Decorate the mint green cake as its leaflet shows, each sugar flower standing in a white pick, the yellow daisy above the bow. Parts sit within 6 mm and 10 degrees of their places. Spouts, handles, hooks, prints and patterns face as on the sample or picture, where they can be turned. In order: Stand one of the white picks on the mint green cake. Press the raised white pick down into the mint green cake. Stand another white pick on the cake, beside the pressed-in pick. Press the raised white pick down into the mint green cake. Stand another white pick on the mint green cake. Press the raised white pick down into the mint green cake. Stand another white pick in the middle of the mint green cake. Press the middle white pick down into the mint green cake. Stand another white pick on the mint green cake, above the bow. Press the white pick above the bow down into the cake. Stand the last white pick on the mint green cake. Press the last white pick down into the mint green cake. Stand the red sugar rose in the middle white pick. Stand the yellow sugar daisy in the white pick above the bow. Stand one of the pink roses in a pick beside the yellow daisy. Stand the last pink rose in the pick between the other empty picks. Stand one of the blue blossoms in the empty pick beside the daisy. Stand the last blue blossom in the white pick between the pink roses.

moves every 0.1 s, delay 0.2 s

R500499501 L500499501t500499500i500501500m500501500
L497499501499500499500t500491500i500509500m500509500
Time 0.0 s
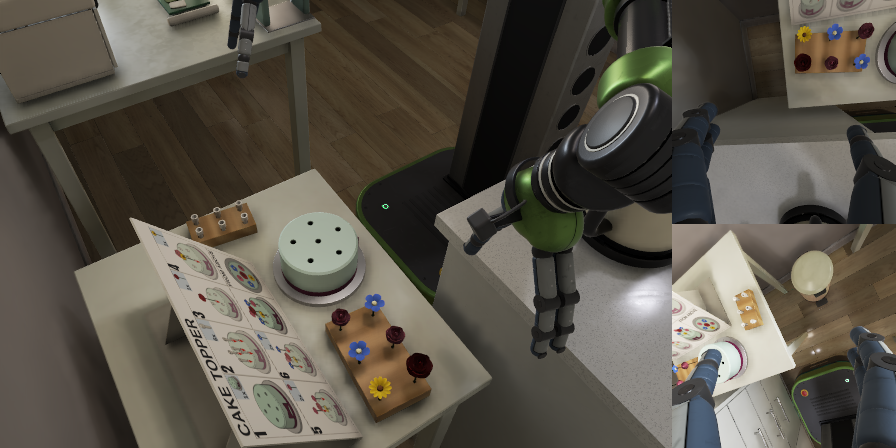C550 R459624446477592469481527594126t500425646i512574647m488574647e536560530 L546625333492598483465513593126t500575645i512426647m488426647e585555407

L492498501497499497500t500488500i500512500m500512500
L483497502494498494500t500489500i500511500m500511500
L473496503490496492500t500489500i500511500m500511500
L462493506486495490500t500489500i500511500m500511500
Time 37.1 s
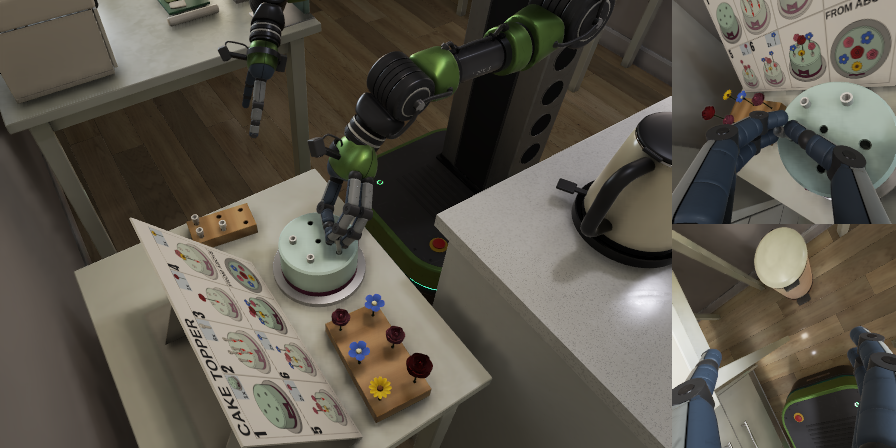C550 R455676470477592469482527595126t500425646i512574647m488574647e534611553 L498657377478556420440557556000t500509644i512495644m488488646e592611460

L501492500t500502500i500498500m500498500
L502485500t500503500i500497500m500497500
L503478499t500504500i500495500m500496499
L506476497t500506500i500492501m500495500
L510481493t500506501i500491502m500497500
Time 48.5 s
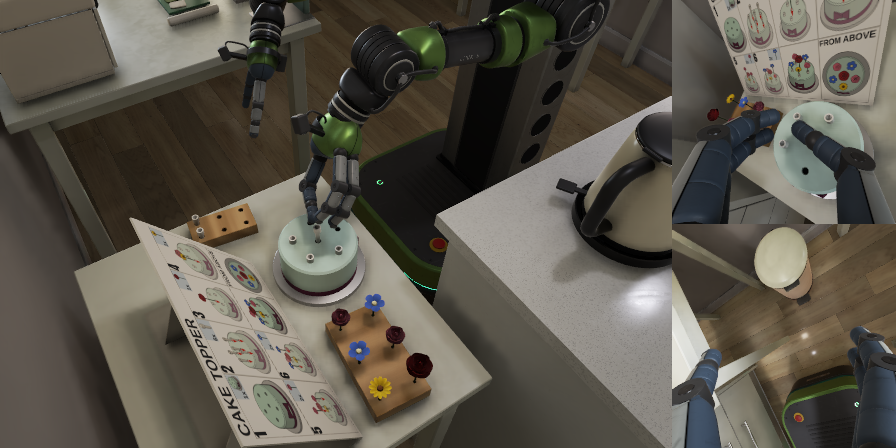C550 R455676470477592469482527595126t500425646i512574647m488574647e534611553 L494649380481558421436554555017t500518645i512485646m488482646e590611458

L501510500
L501511500
L501512500t500502501
Lt500503502
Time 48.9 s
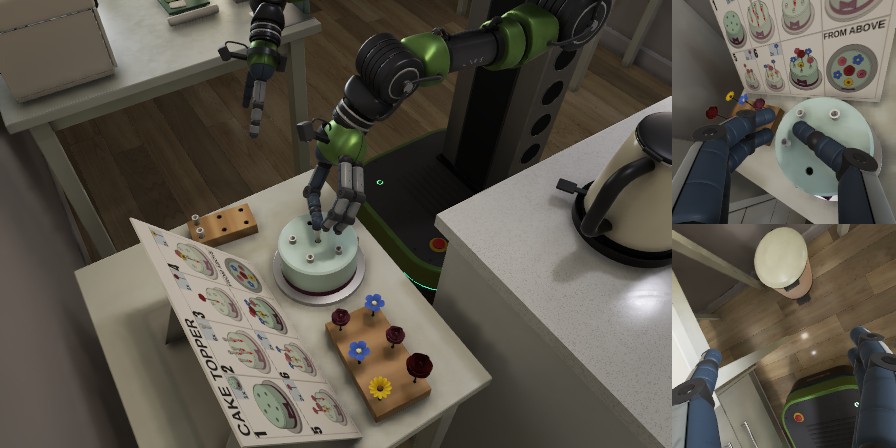C550 R455676470477592469482527595126t500425646i512574647m488574647e534611553 L495652379481557420436554554017t500516644i512483646m488482646e591611458

L501506501t500504502
Lt500505502
Lt500506502
hold
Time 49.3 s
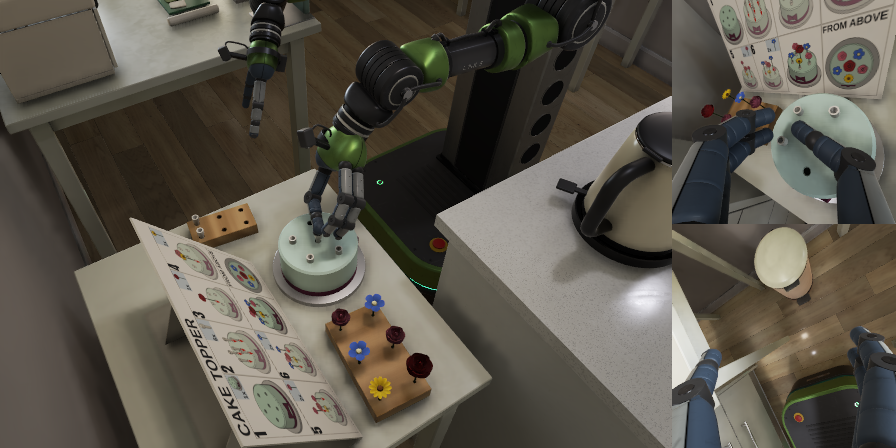C550 R455676470477592469482527595126t500425646i512574647m488574647e534611553 L495654379481557420436554554017t500516645i512483646m488482646e591611458

Lt500506502
hold
hold
hold
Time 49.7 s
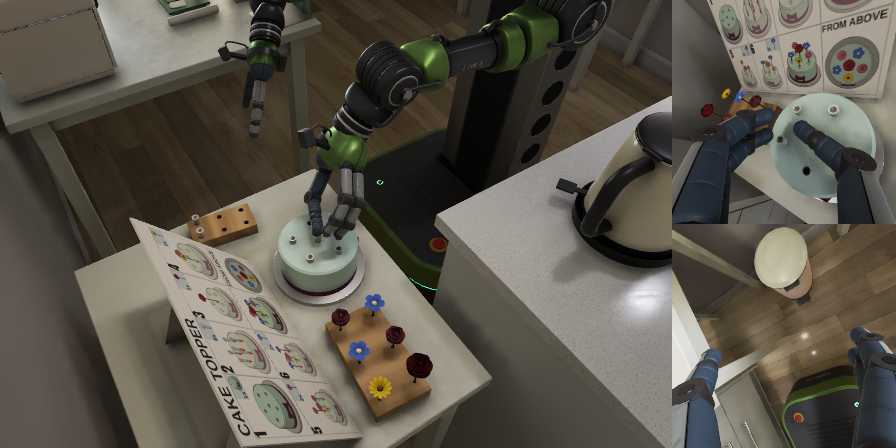C550 R455676470477592469482527595126t500425646i512574647m488574647e534611553 L495654379481557420436554554019t500519646i512483646m488482646e591611458

L501505501
L501509501
L501513501
L501513501
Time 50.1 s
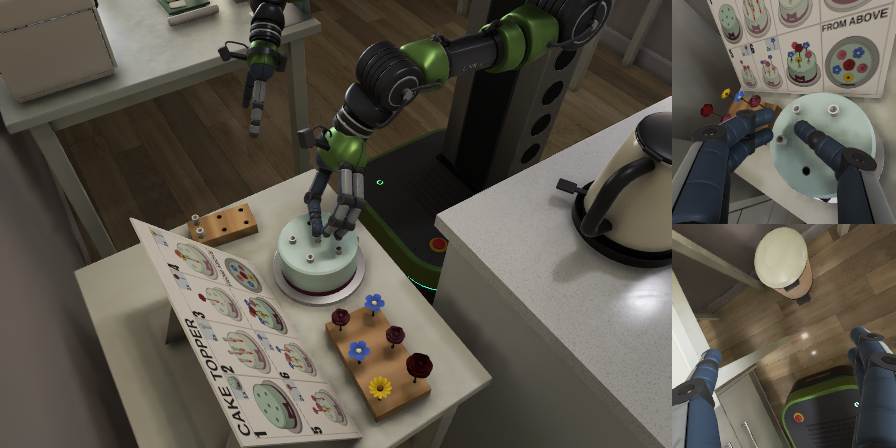C550 R455676470477592469482527595126t500425646i512574647m488574647e534611553 L495655379481557420436554554020t500519646i512483646m488482646e591611459

L501510501t500504500
Lt500506501
L501506500
Lt500509502
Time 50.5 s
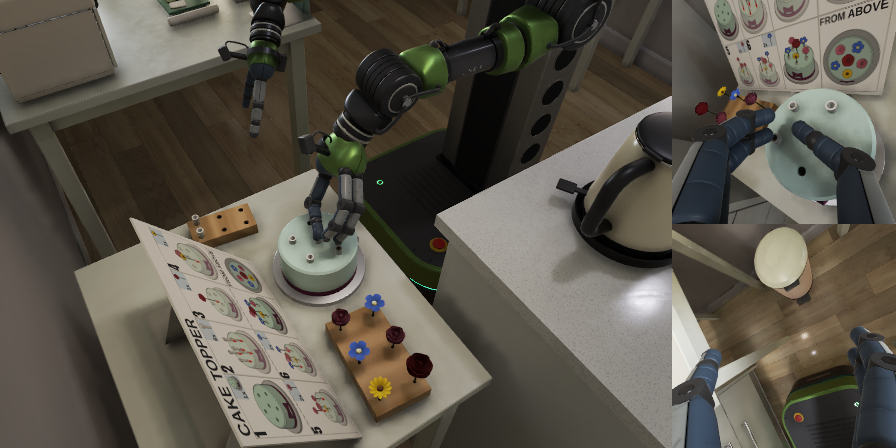C550 R455676471476592469482527595126t500425646i512574647m488574647e534611553 L494657379480557420435554554016t500516644i512483646m488482646e591611458

hold
Lt500511503
L502503500
L502499500t500512503
L502494501t500513503
L502489501t500512503
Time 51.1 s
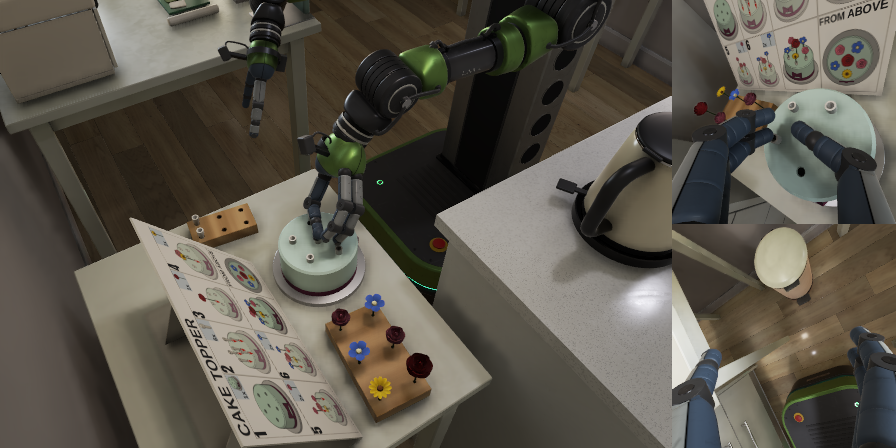C550 R455676470476592469482527595126t500425646i512574647m488574647e533611553 L495657379480557420435554554017t500517644i512483646m488482646e591611458

L495487503501500500500t500510503
L484488506t500505502
L469492511501501502500t500495499
L456499516501501502500t500491498
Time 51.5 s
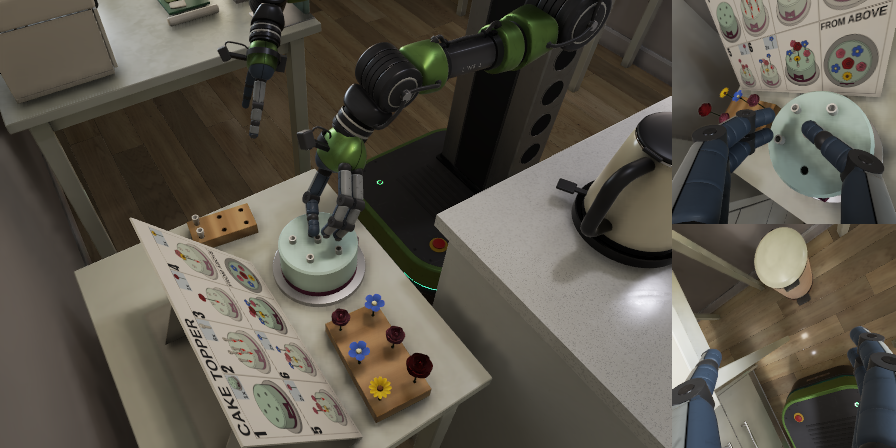C550 R455676470477592469482527595126t500425646i512574647m488574647e534611553 L493654380481558421436553555029t500529648i512483646m488482646e590611458

L446505520501501503500
L441508522501501503500t500495499
L440510523501501503500
L440510523502501503500
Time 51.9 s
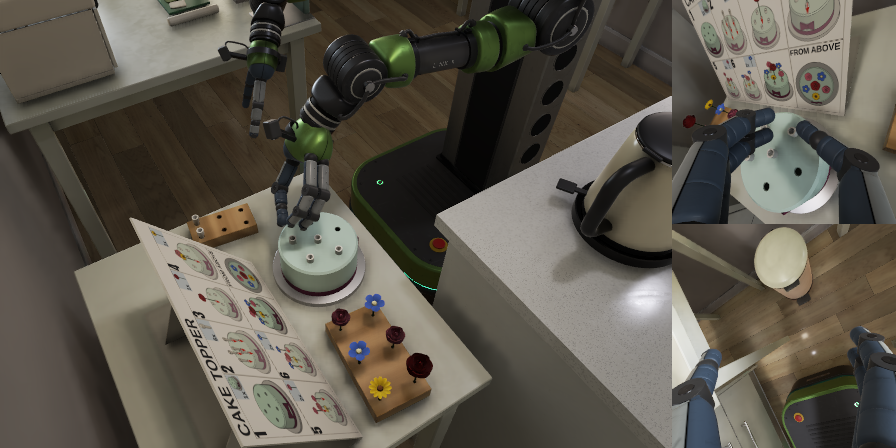C550 R455676470476592469482527595126t500425646i512574647m488574647e534611553 L477655385479558421435551556021t500520646i512482646m488482646e579611453

L440510522502501503500
L442510522502501503500
L444510521501502503500
L448511520501502503500
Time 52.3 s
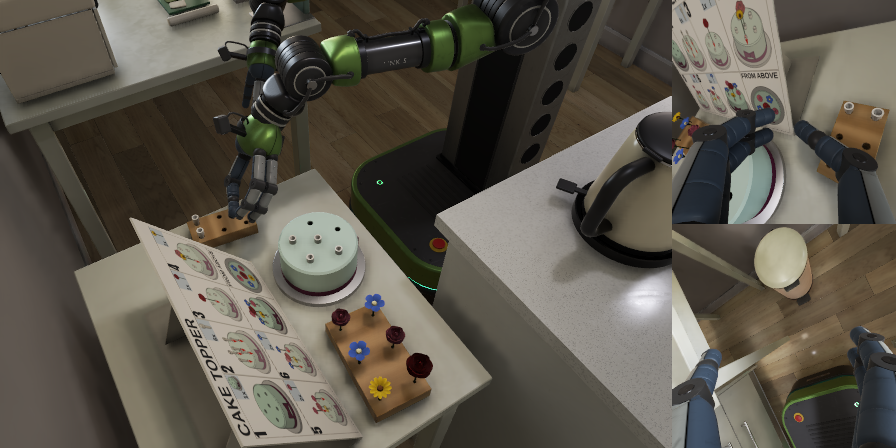C550 R455676470476592469482527595126t500425646i512574647m488574647e534611553 L456659392476558422434549557020t500519646i512482646m488482646e563607450

L456510517501501503500
L467510513
L480508508501501502500
L490505504
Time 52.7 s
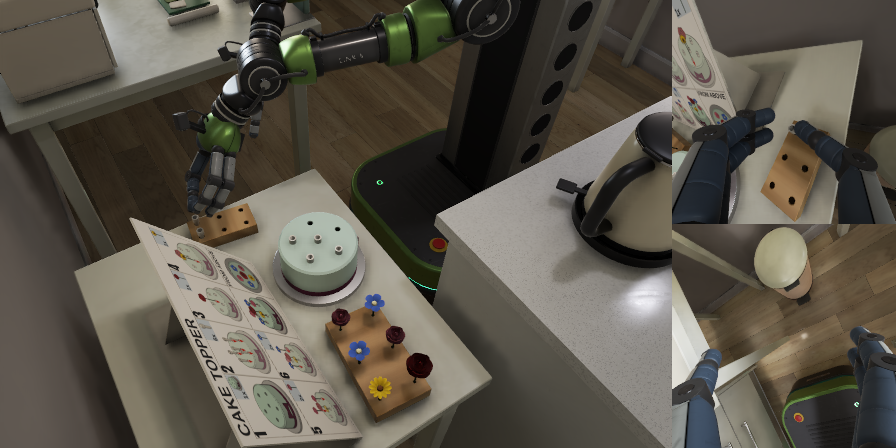C550 R455676470477592469482527595126t500425646i512574647m488574647e534611553 L440662398474558423433546558020t500519646i512482646m488482646e549601449

hold
hold
hold
L501499500
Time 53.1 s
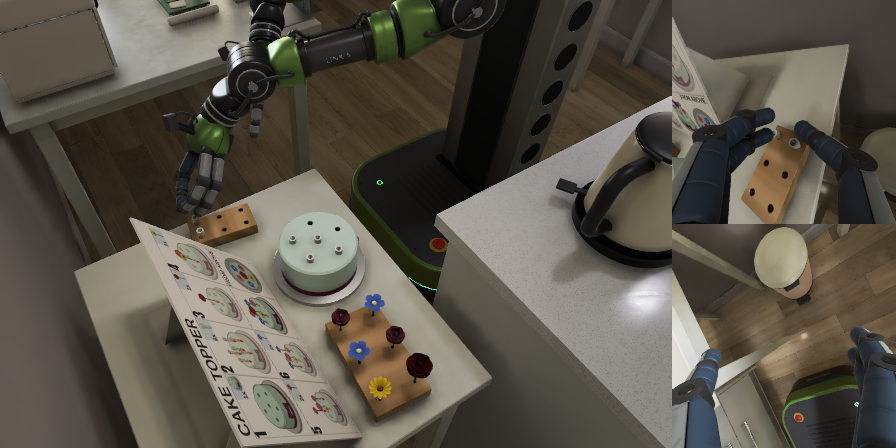C550 R455676470477592469482527595126t500425646i512574647m488574647e534611553 L438664399473558424433545559020t500519646i512482646m488482646e546600449

L501500501
L502508503
L503516505
L503520504
L502519503
L502513501
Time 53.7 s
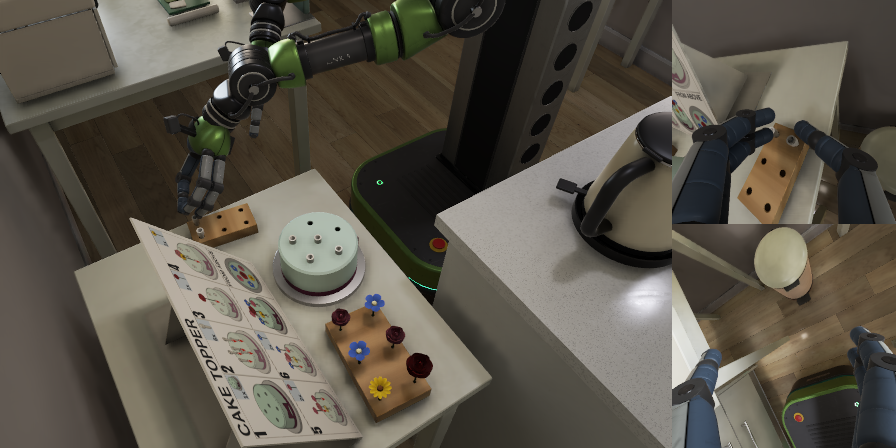C550 R455676470477592469482527595126t500425646i512574647m488574647e534611553 L438667399473558424433545559020t500519646i512482646m488482646e545599449

hold
hold
hold
hold
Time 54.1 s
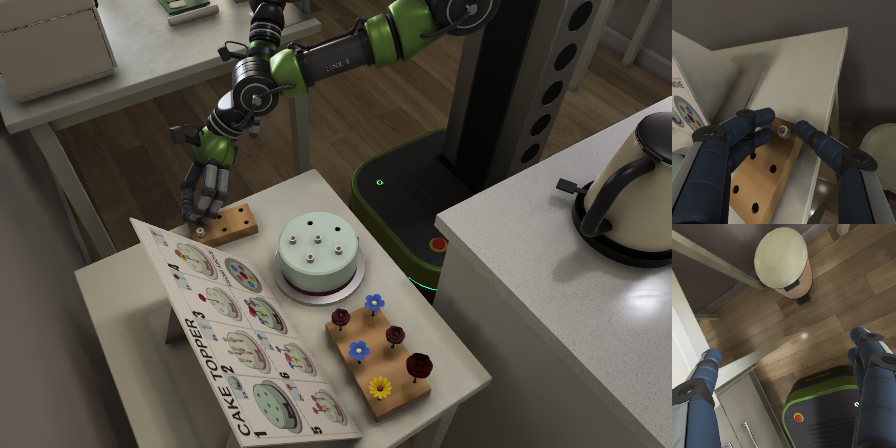C550 R455676470477592469482527595126t500425646i512574647m488574647e534611553 L438671400473558424433545559020t500519646i512482646m488482646e544598449

hold
hold
hold
hold
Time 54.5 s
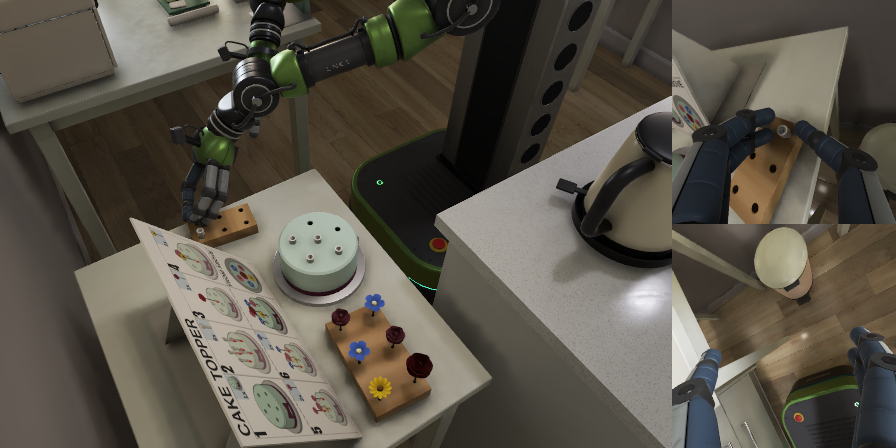C550 R455676470477592469482527595126t500425646i512574647m488574647e534611553 L438671400473558424433545559020t500519646i512482646m488482646e544598449

hold
hold
Lt500499500i500501500
Lt500494500i500505500m500505500
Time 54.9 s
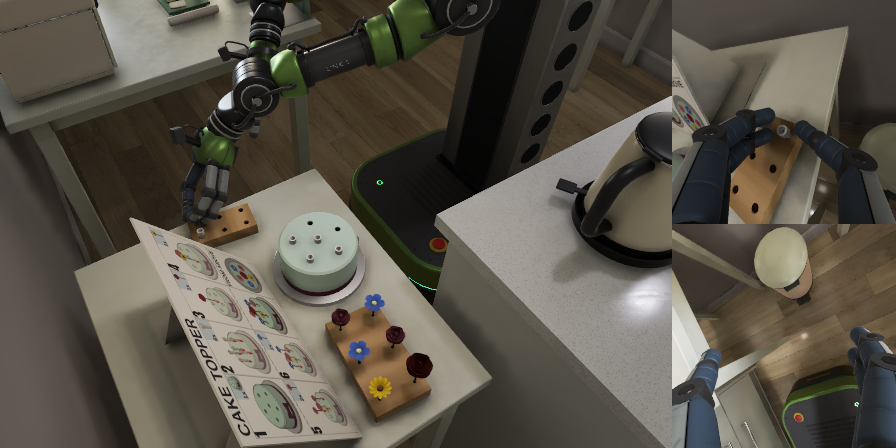C550 R455676470477592469482527595126t500425646i512574647m488574647e534611553 L438671400473558424433545559020t500519646i512482646m488482646e544598449

hold
Lt500494500i500505500
Lt500495500i500505500m500505500
Lt500498499i500501500m500501500
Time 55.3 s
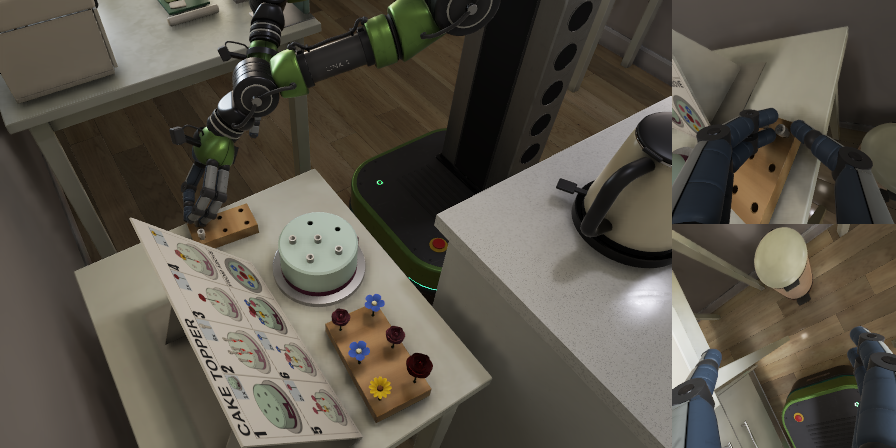C550 R455676470477592469482527595126t500425646i512574647m488574647e534611553 L438671400473558424433545559010t500514646i512487646m488486646e544598449

Lt500495498i500503499m500504499
Lt500492497i500506498m500506498
Lt500490496i500507497m500508497
L500496500t500492497
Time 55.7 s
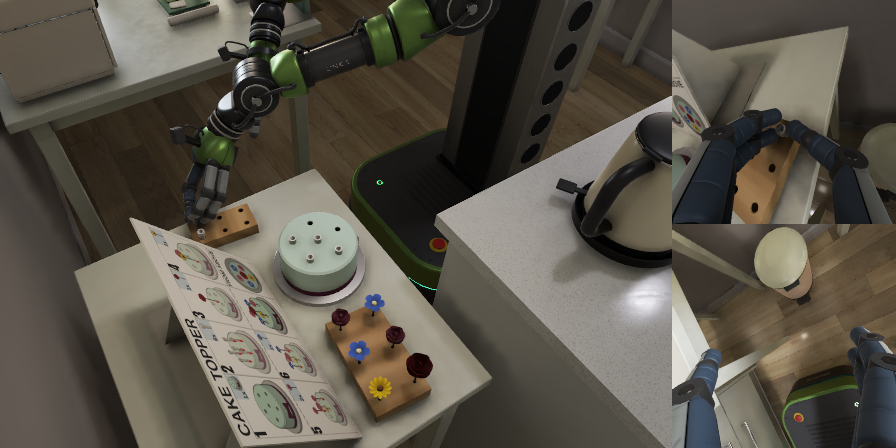C550 R455676470477592469482527595126t500425646i512574647m488574647e534611553 L438671400473558424433545559004t500510645i512490646m488488646e544598449

L501491500m500509497
L501483500t500495498
L501475500
L509470499
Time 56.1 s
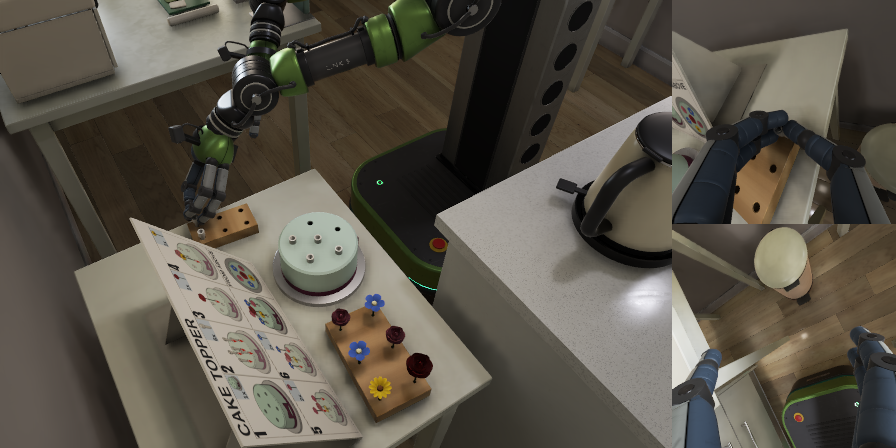C550 R455676470477592469482527595126t500425646i512574647m488574647e534611553 L438669400473558424433545559000t500508644i512495644m488488647e545599449

L522467496500499500500
L537466492i500500501
L548467489500499500500t500496499
L556469488
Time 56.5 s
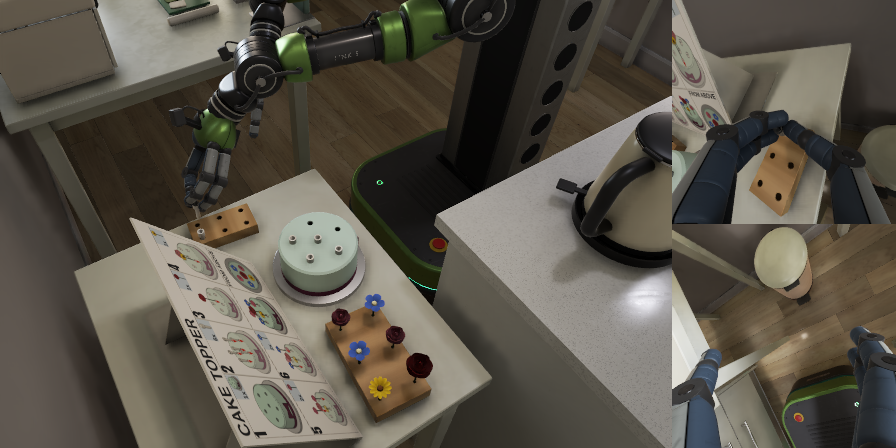C550 R455676470477592469482527595126t500425646i512574647m488574647e534611553 L444659399473559424433545559000t500508644i512496644m488488647e554603450

L560472488500499500500m500508497
L562478487t500496498i500499500m500506497
L563484487t500498499i500498501m500505498
L564491486499498500500i500497501m500504499
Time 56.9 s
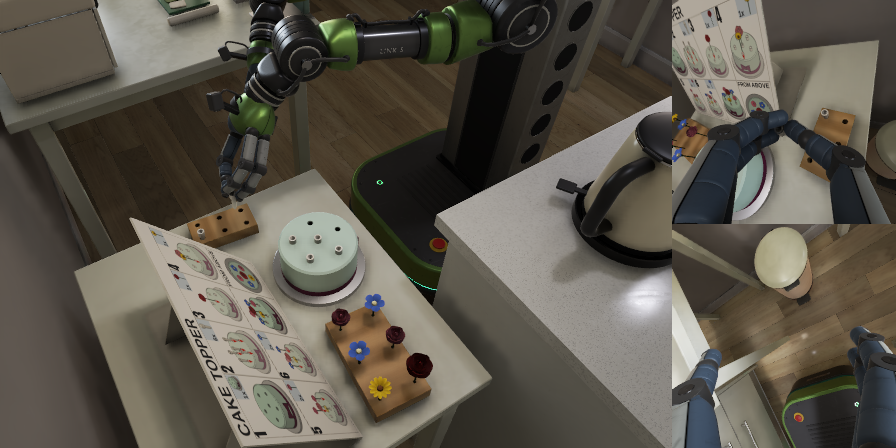C550 R455676470477592469482527595126t500425646i512574647m488574647e534611553 L463650395473559424432545559000t500509645i512495645m488488647e572609453

L565497486t500499500i500497501m500504499
L563503487t500498499m500505498
L559507488t500497499i500499500m500506498
L549510490500499500500
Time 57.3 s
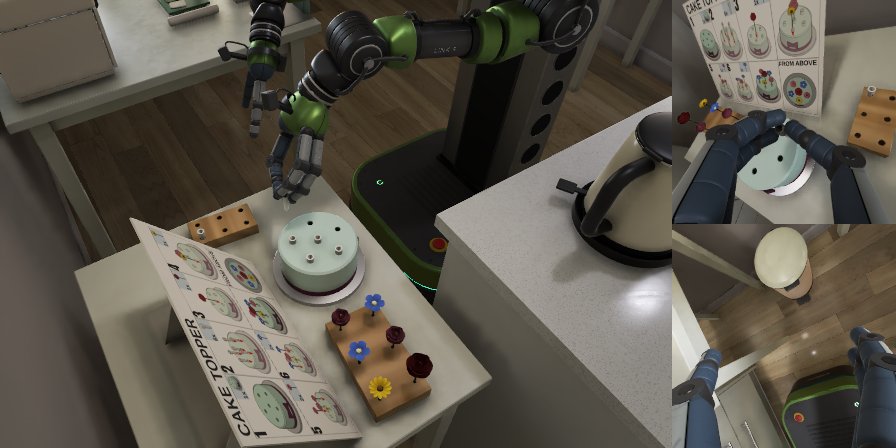C550 R455676470477592469482527595126t500425646i512574647m488574647e534611553 L484648391474559423432545558002t500510645i512492646m488488647e589611458

L536511493i500501500
L522509496t500496499
L511505498
hold
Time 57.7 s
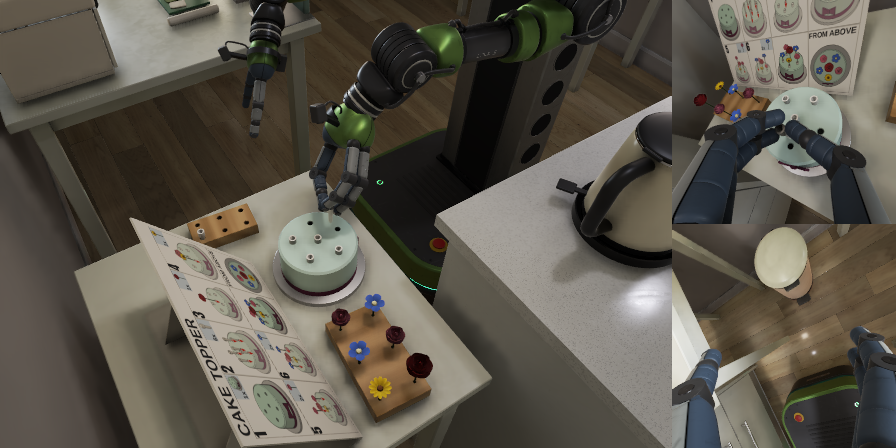C550 R455676470477592469482527595126t500425646i512574647m488574647e534611553 L497652388475559423431545557002t500510645i512493646m488489647e599611463

Lt500497499m500505499
Lt500498499i500499500m500504499
Lt500499500m500503499
L501500501499499499500i500498501
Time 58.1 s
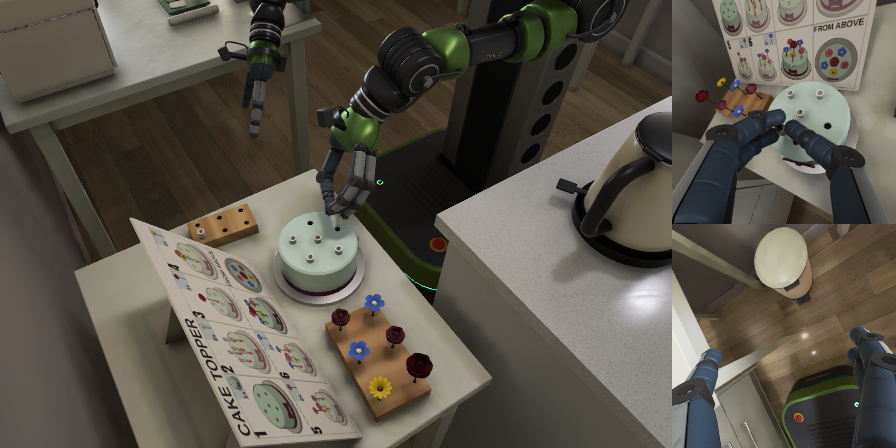C550 R455676470477592469482527595126t500425646i512574647m488574647e534611553 L498652388475559423431545557002t500509645i512493646m488488647e599611464

L500503503498500496500t500500499m500502499
L499505505496500495500t500499499
L499506505497500495500i500499500
L500506503
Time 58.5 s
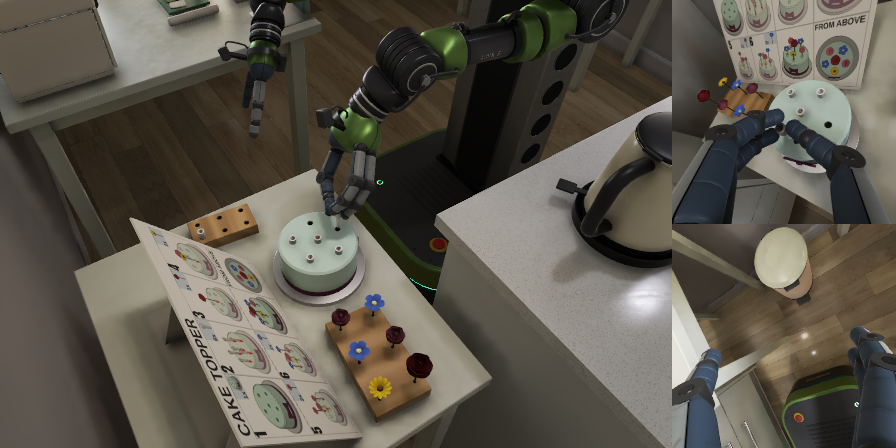C550 R455676470477592469482527595126t500425646i512574647m488574647e534611553 L498653388477558422432548556004t500511645i512491646m488488647e599611463

L500506502t500497499i500501499m500504499
L500506501t500496498i500502499m500505498
L501505501t500495498
L501504500
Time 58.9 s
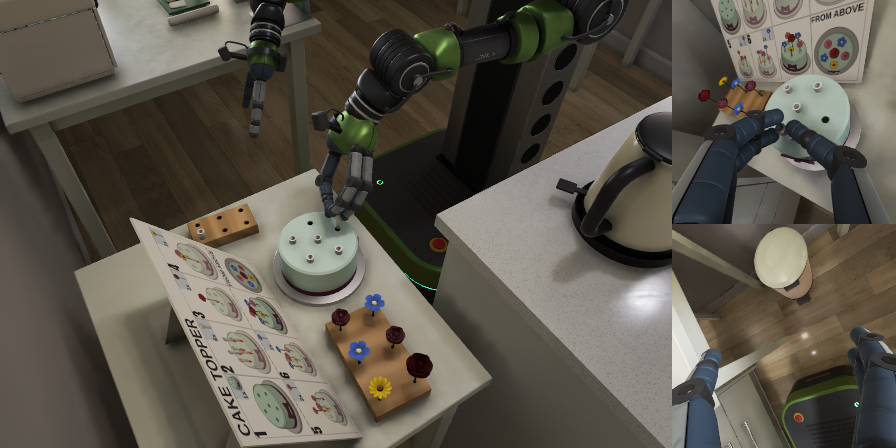C550 R455676470477592469482527595126t500425646i512574647m488574647e534611553 L498655389479558421434551555003t500510645i512492646m488489647e599611462

Li500502500m500506498
Lt500496499
Li500502499m500508497
Lt500498500m500506498
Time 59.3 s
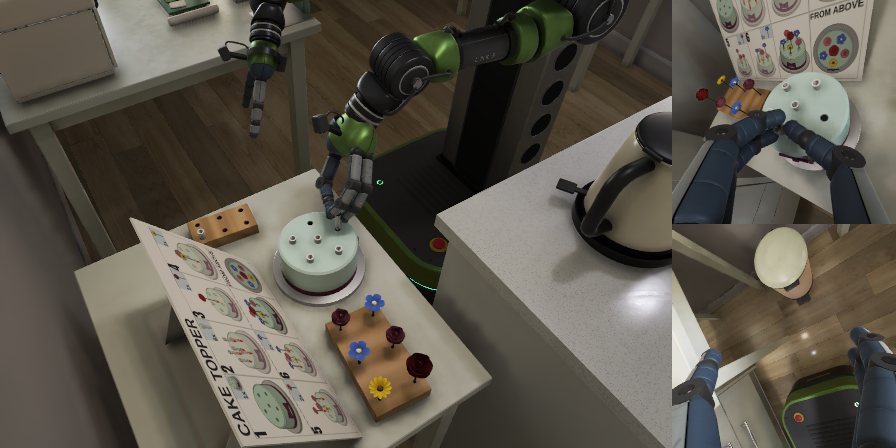C550 R455676470477592469482527595126t500425646i512574647m488574647e534611553 L498656389479558421434551555001t500508644i512493645m488488647e599611462

Lt500499500i500499500
Lt500501500i500498501m500505498
Li500497501m500504499
L500503501
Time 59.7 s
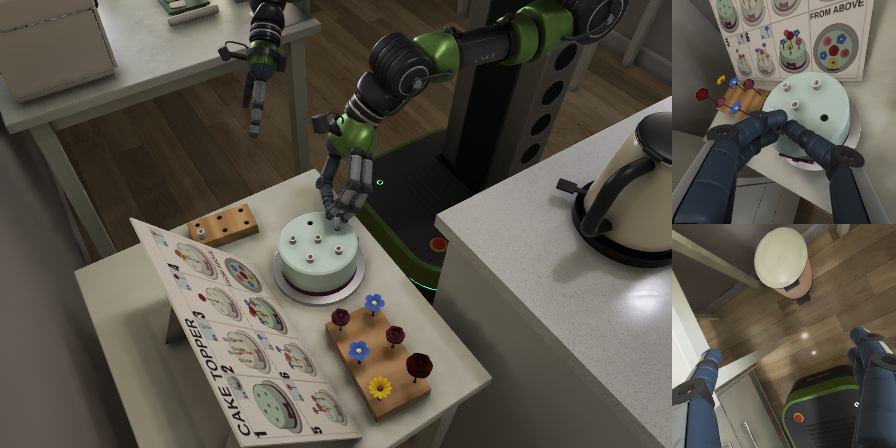C550 R455676470477592469482527595126t500425646i512574647m488574647e534611553 L498656389479558421434551555001t500509645i512494645m488488647e599611462

hold
Lt500497499i500501500m500505498
Li500502499m500506498
Lt500496499
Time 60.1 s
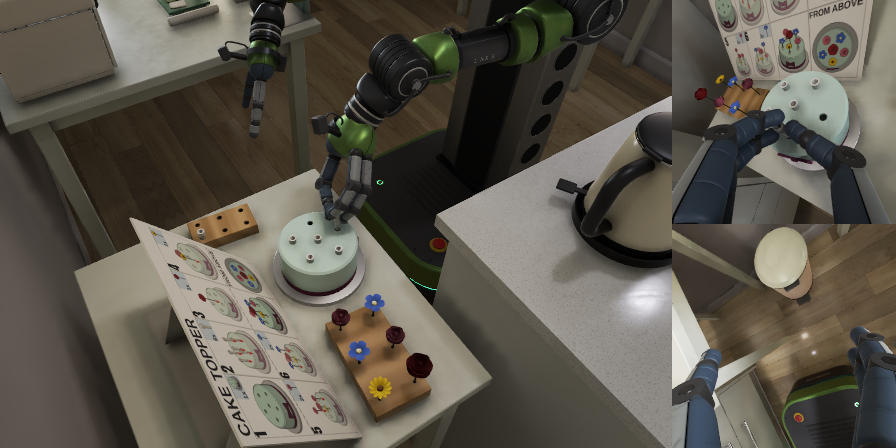C550 R455676470477592469482527595126t500425646i512574647m488574647e534611553 L498657389478558421434551555002t500509645i512492646m488489647e598611462

Lt500497499i500502499
hold
Lt500499500i500501500m500504499
Lm500501500
L501498500t500501500i500499500m500499500
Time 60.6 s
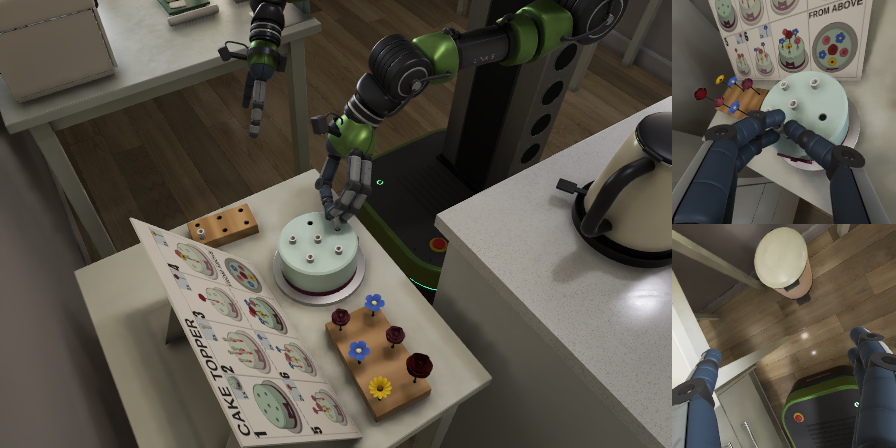C550 R455676470477592469482527595126t500425646i512574647m488574647e534611553 L498657389478558421434551555001t500509645i512493645m488489647e598611462

L501492500t500502500i500498500m500498500
L502485500t500504500i500496500m500497500
L503478498t500506500i500495500m500495500
L506477495t500508500i500493501m500495500
